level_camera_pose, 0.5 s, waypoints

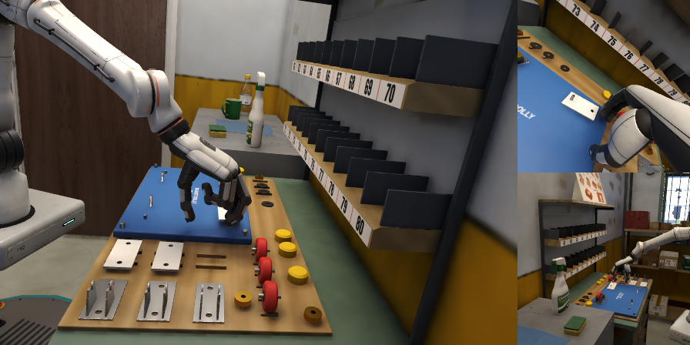R -66 356 746, 2 100 0, 99 -2 10, 65, tips 21 23 177, 34 109 178, 9 109 178, -14 57 93, -31 56 84. Base. Camera 423, 4 31 95, 99 -12 0
R483589437502600500599498510065t500500500i500500500m500500500r500500500l500500500 B500500500

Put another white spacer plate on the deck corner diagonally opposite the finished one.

R468592410501600500599499510064l501499500
